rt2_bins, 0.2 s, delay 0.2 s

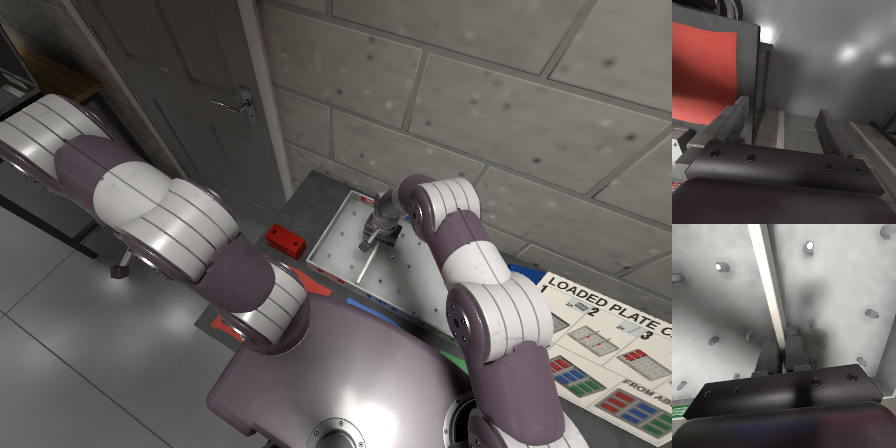R 422 116 47, 0 0 -100, 0 100 0, 12. L 73 547 163, 0 0 -100, 0 100 0, 94. Base. Camera 1 36 872, 45 24 -86, 48 -88 0

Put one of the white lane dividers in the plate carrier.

0 128 128 125 128 127 128 255 128 128 128 128 128 128 0 128 128 128
